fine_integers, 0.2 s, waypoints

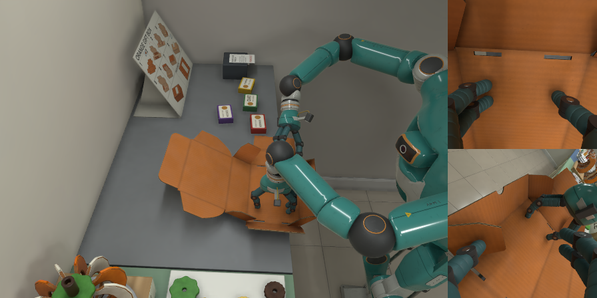R 472 -73 97, 0 79 -61, 63 47 61, 95, tips 0 -56 146, 12 55 147, -12 56 147. L 525 70 20, -2 -8 -100, 100 -6 -1, 75, tips 0 46 146, 12 -46 146, -12 -46 147. Base. Camera 640 808 920, 4 -74 -67, -100 -5 0
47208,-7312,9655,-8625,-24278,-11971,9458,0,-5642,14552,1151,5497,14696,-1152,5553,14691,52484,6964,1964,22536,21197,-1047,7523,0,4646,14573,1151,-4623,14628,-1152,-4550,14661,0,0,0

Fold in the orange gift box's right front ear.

48786,-12554,10455,-10470,-24014,-12447,9616,0,-5705,14565,1152,5497,14685,-1151,5586,14688,52482,6976,619,22419,21117,-987,6039,0,4484,14636,1151,-3799,14757,-1151,-4544,14710,-10,1,-4
